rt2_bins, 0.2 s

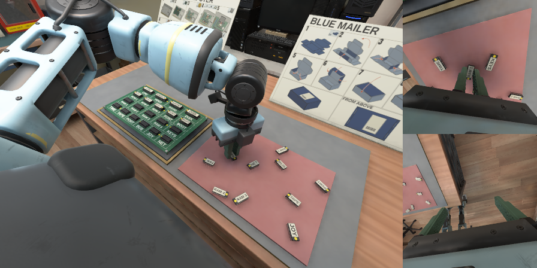R 436 -317 283, 0 0 -100, 0 -100 0, 110. L 467 170 32, 0 0 -100, 89 -45 0, 15. Base. Head 39 46. Camera 190 51 409, 53 44 -73, 63 -77 0

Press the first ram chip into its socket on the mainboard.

0 128 128 128 128 128 128 0 128 128 137 128 128 128 236 128 128 128 128 128
